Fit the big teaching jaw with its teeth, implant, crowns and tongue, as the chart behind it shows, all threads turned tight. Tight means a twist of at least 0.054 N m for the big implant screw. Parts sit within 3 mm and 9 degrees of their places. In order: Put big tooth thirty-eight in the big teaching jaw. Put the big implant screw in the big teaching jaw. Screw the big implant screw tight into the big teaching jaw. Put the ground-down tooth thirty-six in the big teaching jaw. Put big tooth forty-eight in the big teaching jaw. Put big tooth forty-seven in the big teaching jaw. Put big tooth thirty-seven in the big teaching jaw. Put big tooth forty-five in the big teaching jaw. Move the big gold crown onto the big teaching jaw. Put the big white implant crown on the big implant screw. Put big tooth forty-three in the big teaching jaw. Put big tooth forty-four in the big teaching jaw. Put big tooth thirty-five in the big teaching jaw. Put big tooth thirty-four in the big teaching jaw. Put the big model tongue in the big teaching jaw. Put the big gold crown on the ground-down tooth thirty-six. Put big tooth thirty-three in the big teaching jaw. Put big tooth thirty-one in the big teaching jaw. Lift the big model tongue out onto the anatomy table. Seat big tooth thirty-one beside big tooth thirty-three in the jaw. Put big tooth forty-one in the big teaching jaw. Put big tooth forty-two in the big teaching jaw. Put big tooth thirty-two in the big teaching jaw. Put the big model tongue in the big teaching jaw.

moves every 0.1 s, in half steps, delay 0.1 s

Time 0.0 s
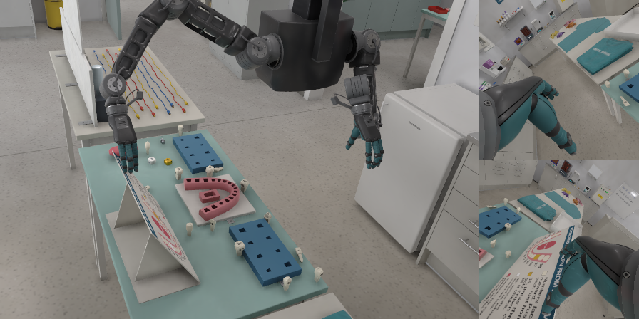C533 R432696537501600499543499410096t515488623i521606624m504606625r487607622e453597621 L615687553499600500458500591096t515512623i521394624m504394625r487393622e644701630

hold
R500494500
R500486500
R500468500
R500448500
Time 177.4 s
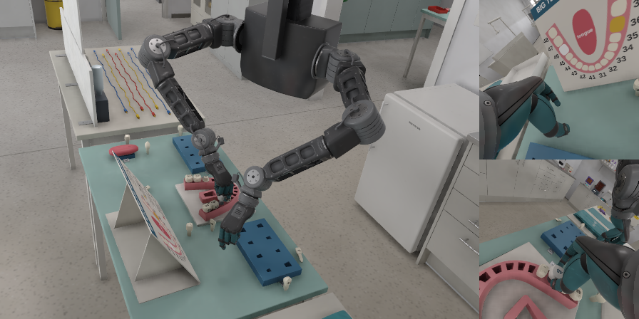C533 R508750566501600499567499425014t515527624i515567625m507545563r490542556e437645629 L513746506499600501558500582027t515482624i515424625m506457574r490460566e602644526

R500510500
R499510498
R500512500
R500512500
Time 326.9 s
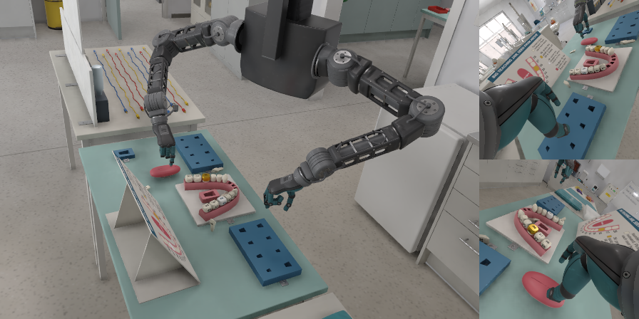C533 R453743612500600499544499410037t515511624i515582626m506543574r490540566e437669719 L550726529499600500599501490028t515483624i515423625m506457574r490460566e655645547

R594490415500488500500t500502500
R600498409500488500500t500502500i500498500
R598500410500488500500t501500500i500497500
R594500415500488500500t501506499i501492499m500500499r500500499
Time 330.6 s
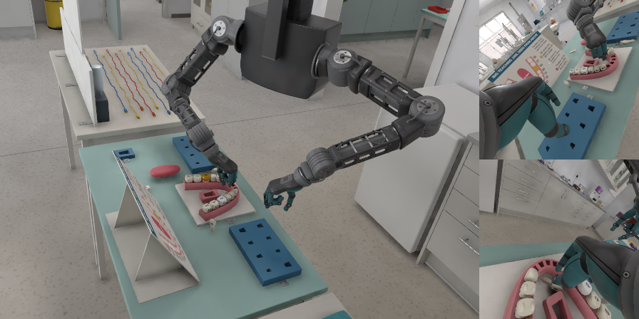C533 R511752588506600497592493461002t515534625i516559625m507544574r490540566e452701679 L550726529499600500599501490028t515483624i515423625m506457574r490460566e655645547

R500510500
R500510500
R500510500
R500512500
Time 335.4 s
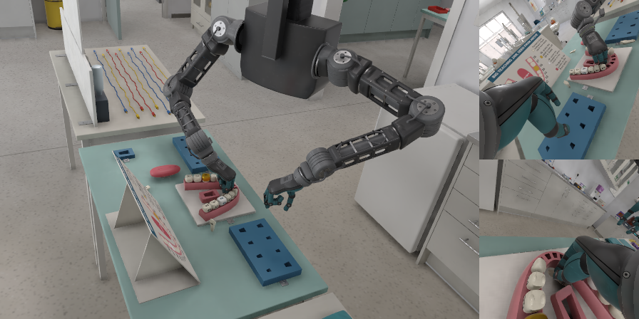C533 R510760588506600497592493461000t515543625i516554626m507544568r490541561e454702679 L550726529499600500599501490028t515483624i515423625m506457574r490460566e655645547

R498498496
R499498494499500498500i501496499
R498500492
R497504495499500498500
R498504496
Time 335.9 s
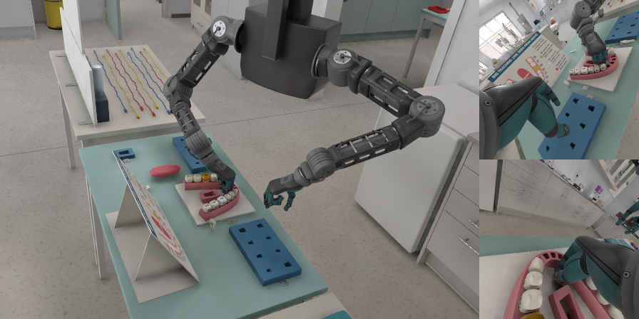C533 R510760587507600496592492462000t515543624i517554626m507544568r490541561e454702678 L550726529499600500599501490028t515483624i515423625m506457574r490460566e655645547

R500504500
R500504500
R500506500
R500498500t501503498
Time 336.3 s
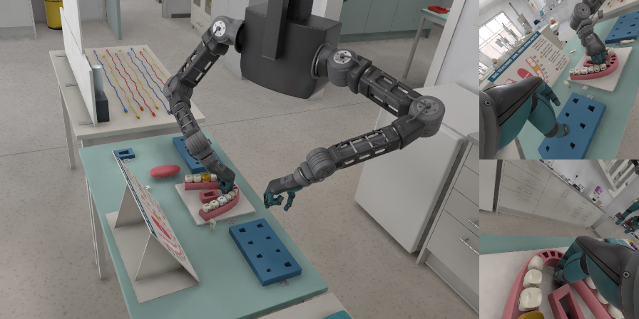C533 R510760586507600496592492462000t515543624i517554626m507544568r490541561e454702678 L550726529499600500599501490028t515483624i515423625m506457574r490460566e655645547

Rt500503498
Ri500496498
Rt500503499
Ri501497499
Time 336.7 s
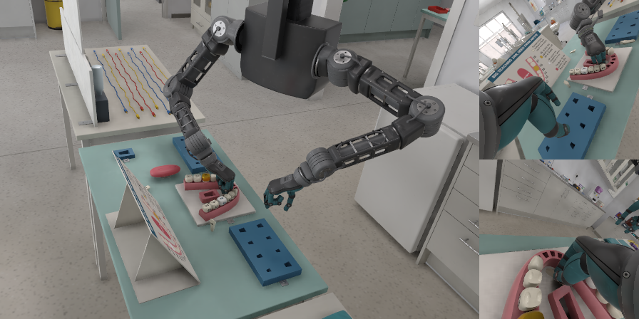C533 R510760586507600496592492461000t515542624i516554625m507544568r490541561e454702678 L550726529499600500599501490028t515483624i515423625m506457574r490460566e655645547

hold
hold
R500502500
hold
R502502499
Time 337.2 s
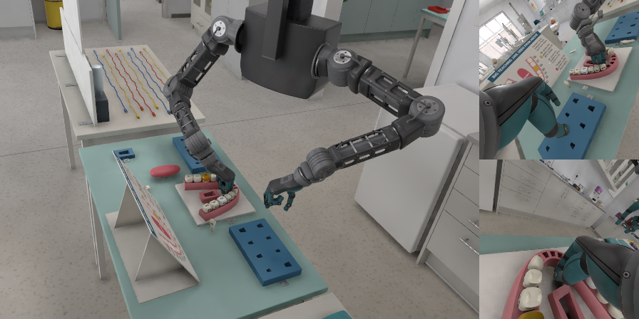C533 R510760586507600496592492461000t515543624i517554626m507544568r490541561e454702678 L550726529499600500599501490028t515483624i515423625m506457574r490460566e655645547

R502502499
R500504500
hold
R501500502t501506498i501494498
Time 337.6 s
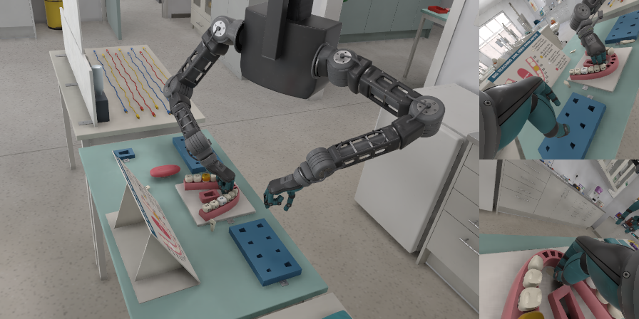C533 R510761586507600496592492462000t515543624i517554626m507544568r490541561e454702678 L550726529499600500599501490028t515483624i515423625m506457574r490460566e655645547

Rt501507498i501493498
hold
R500502500t501507498
Ri500493497
Rt501508498
R498500501500502500500i500492497
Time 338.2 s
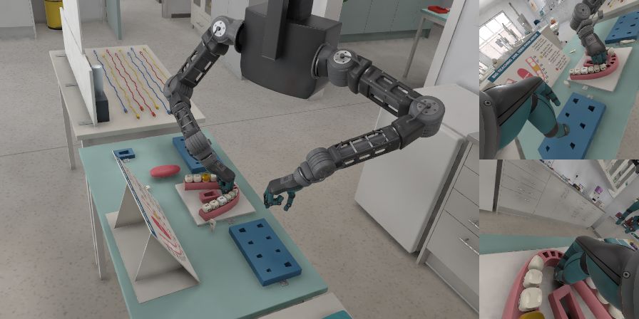C533 R510761586507600496592492461000t515543624i517554625m507544568r490541561e454702678 L550726529499600500599501490028t515483624i515423625m506457574r490460566e655645547

R496500502500504500500
R492502502500506500500
R490502503503510501500
R488502504503512501500
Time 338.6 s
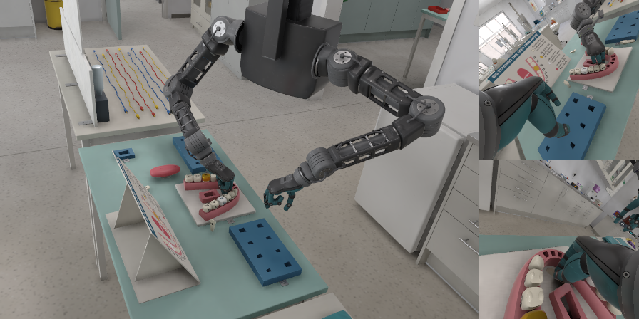C533 R509760587507600496590492457000t514544624i516555626m507544568r490541561e454702680 L550726529499600500599501490028t515483624i515423625m506457574r490460566e655645547

R488502504500512500500
R488502504500512500500
R490502507500512500500
R493502508501510502500t502508497i502489496m500500499r500500499
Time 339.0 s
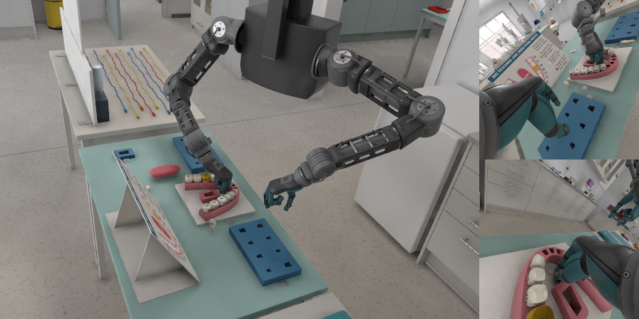C533 R507760587507600496586492450000t514544624i516555626m507544568r490541561e454702683 L550726529499600500599501490028t515483624i515423625m506457574r490460566e655645547

R494504510501508502500t502510497i502488496
R494502510500508500500t502511496i502487495m500500498r500501498
R495502512500510500500t502512496i503486495m500500498r500501498
R498504510t502512495i503485494m500500498r500501498
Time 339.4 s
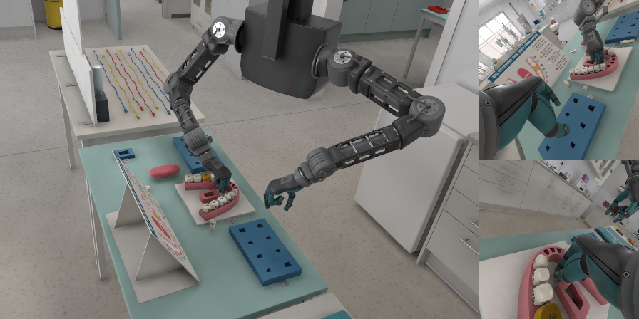C533 R506760589507600495583492445000t514545624i516554626m507544567r490542559e453702686 L550726529499600500599501490028t515483624i515423625m506457574r490460566e655645547

R503502505t502513495i503484494m500501498r500501498
R506502504500502500500m500501498
R508500503
R507500501t502510496i500488495m500500497r500501498
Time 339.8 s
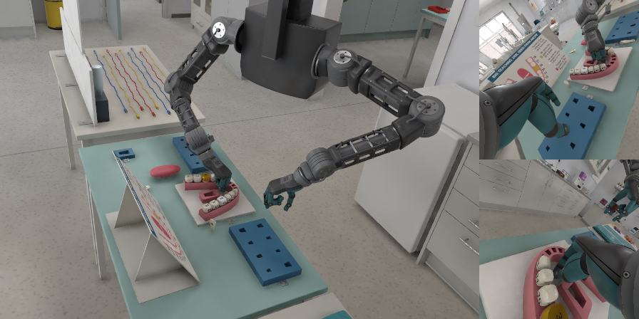C533 R507761590507600495581492443000t515545624i519554626m507545564r490543557e454702688 L550726529499600500599501490028t515483624i515423625m506457574r490460566e655645547

Rt502513495i500485494m500500498
R502500499m500500499r500500499
hold
hold
R500490500
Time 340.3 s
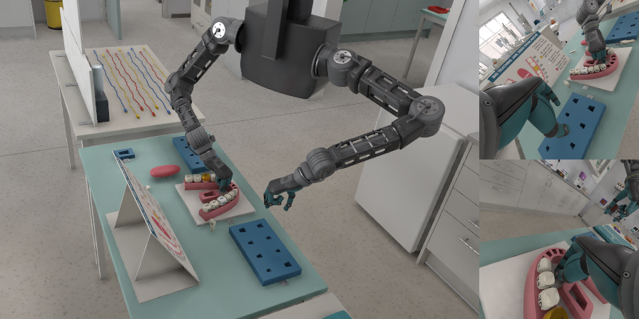C533 R508761590507600495581492443000t514544624i516554626m507545562r490543555e454702688 L550726529499600500599501490028t515483624i515423625m506457574r490460566e655645547

R500478500
R498464501t501505498i501493498m500501499r500501499
R500452500t501503499i501496499m500500501r500500501
R503446496t501502499m500499503r500499503
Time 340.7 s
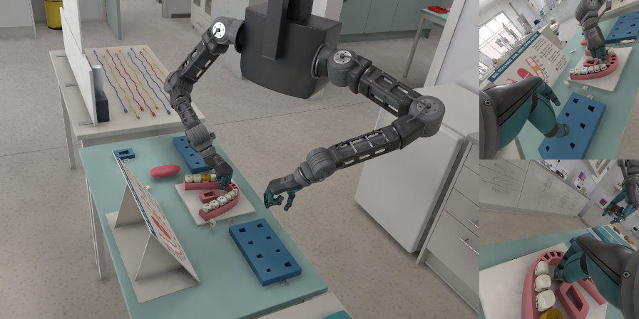C533 R508755590506600495582492443000t514544624i516554626m507546562r490544555e452701688 L550726529499600500599501490028t515483624i515423625m506457574r490460566e655645547

R506448495t501503498m500498505r500498504
R517462489i501496498r500498503
R525478483m500500503r500499502
R527490482
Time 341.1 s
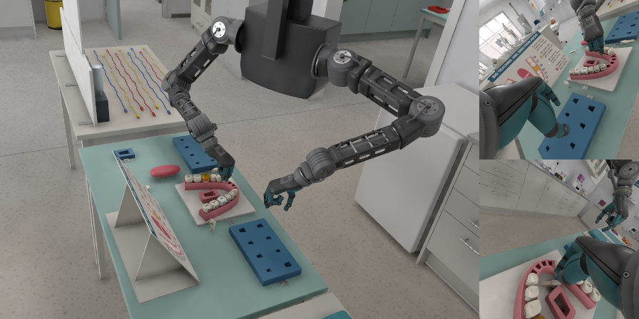C533 R510746589506600495582492443000t514542624i517553626m507544566r490541559e452701685 L550726529499600500599501490028t515483624i515423625m506457574r490460566e655645547

R521496485m500500501r500500501
Ri500497499
R504500498t501503499
hold
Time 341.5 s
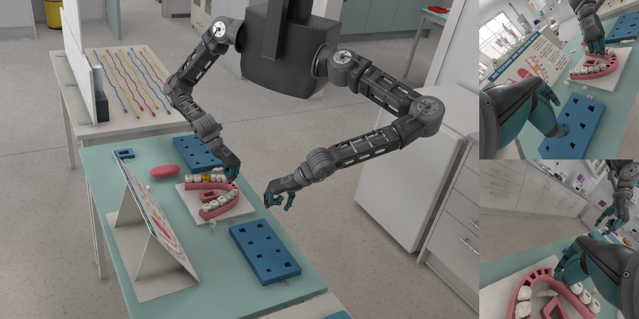C533 R514745586507600495582492443000t514543623i517554625m507544568r490541560e454702682 L550726529499600500599501490028t515483624i515423625m506457574r490460566e655645547

hold
R486498507501502502500t501500500i501499500m500500501r500500501 L491502513t500487500i500512500
R468494516501506502500t500489501i499510501m500500503r500499503 L480506530
R439486531501512502500t500477501i498521501m500500505r500499505 L461514556500502500500t500488500i500513500
R416480542501516502500t500475500i498523500m500500505r500499505 L445518577500504500500t500498499i500504499r500500499
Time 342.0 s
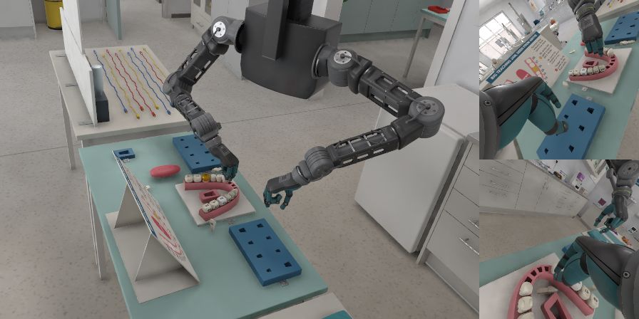C533 R509744589506600495580493440000t514537624i517559626m507544570r490541562e450699687 L547727533499600500599501490012t515472624i515433626m506457574r490460566e653647546

R401478552503518501500 L433520594500504500500t501494498i501508498m500500498r500500498
R391476555503520501500i500506499 L428522601500504500500t500501500i500502500m500499500r500500499
R387474559503522501500t500498500 L426524607499506498500t500497499i500505499m500500499
R380472560502524504500 L423526613t500494499i501507498m500500497r500500498e417568477
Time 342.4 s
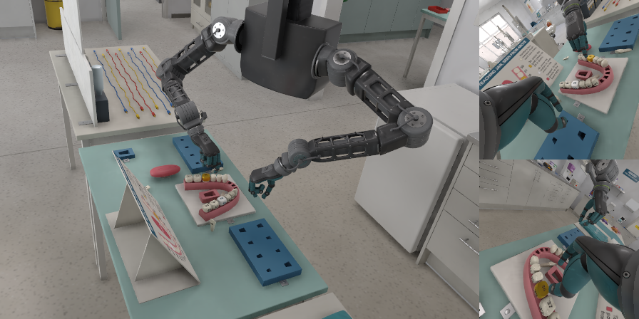C533 R488739599504600496571494429030t514516624i515578626m507544574r490540566e440685705 L533732553500600500599500487006t515469624i516440625m506456573r490460565e641658540

R377472562502524504500i500499500 L419526615502504499500t500501500i500499500m500500501r500500501
R379472561504524503500 L421526614502504499500t500499500i500501500m500500501r500500501
R384474559504524503500t501501500 L427528604500504500500t500503501i499496501m500500502
R389474556503522501500 L437532592498504501500t500497500i500502500m500500499r500500499
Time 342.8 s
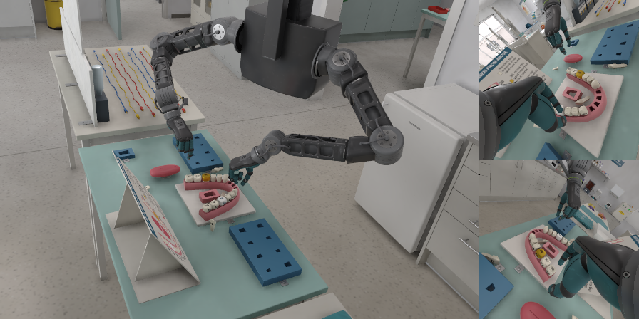C533 R462733612501600497557497418030t514516624i515577626m507544574r490540566e433660719 L517737577501600500599499483003t515467623i516442624m506457573r490460566e621675539

R396476552503520501500 L454538568500504500500t501493498i501506498m500500497r500500497
R407478547503518501500 L471542544t500500501i500499500m500500501r500500501e454536516
R432484534501514502500 L488546522i499495501
R457490522501508502500 L497544508
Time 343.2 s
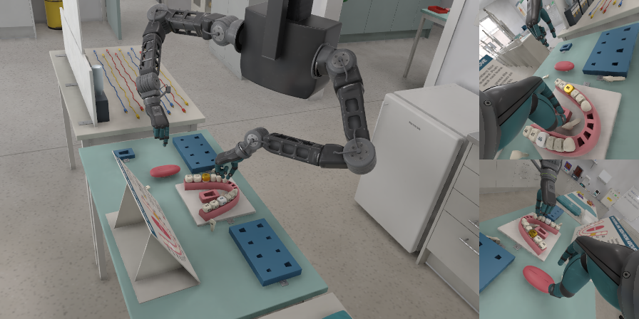C533 R443728622500600499546499411029t515516624i515577626m507544574r490540566e431640722 L508744589501600500598499482000t516463623i517445623m506457572r490460564e611683542

R480496510500504500500 L504536503i499497501
L504524498
R500500500 L501510497
hold
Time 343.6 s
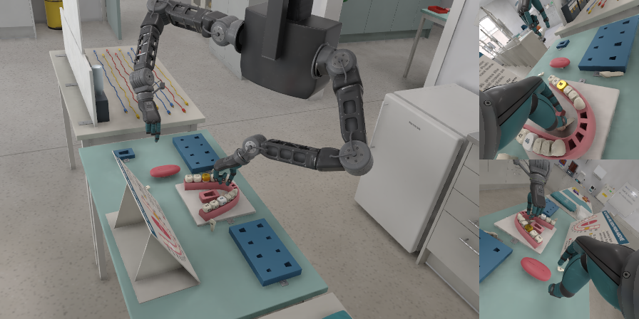C533 R437727624500600499542499409029t515516624i515577626m507544574r490540566e431633722 L508752590501600500598499482004t515467624i516440625m506456574r490460566e610686544

hold
L500502500
L500504500499498498500
L500508500
L499510498498496501500
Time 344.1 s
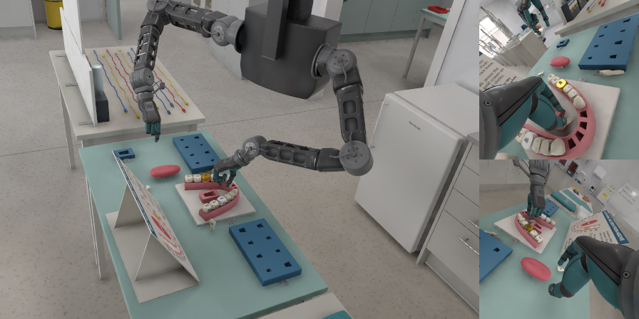C533 R437727624500600499542499409029t515516624i515577626m507544574r490540566e431633722 L508752590501600500598499482004t515467624i516439625m506456574r490460566e610686544

L499510498498496501500
L500510500500496500500
L500510500
L500510500500498500500
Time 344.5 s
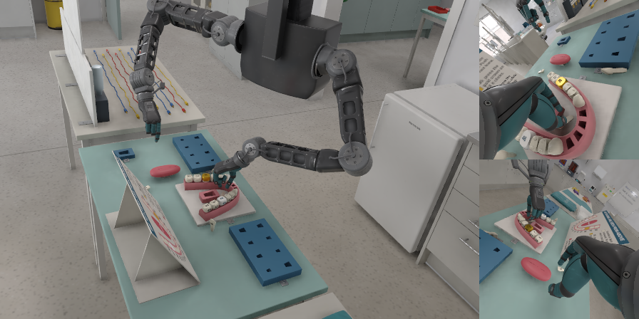C533 R437727624500600499542499409029t515516624i515577626m507544574r490540566e431633722 L507755590501600500599499485004t515467624i516439625m506456574r490460566e610688546

L500510500
L500512500
L500512500
L500510500
